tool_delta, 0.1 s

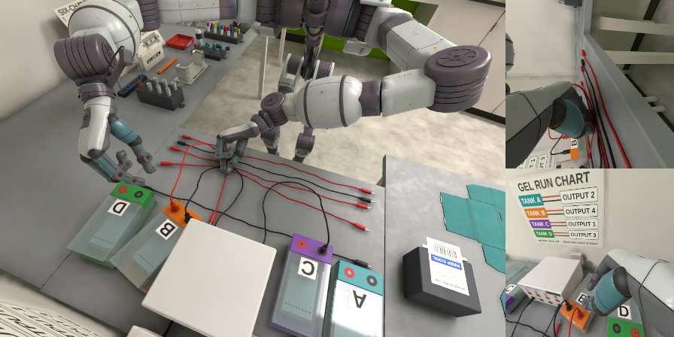R -223 421 312, 54 82 -19, -34 0 -94, 5, tips 21 40 153, 24 76 155, 9 54 92. L -61 615 483, -21 57 -79, 98 6 -21, 0, tips 19 -51 154, 25 -65 155, 9 -55 81. Base. Camera 632, 3 78 62, 100 -4 0

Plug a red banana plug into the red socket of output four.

R500500500500500500499t500500500i500499500m500500500 L501500500500500500500t502492498i501508498m500500500 B500500500
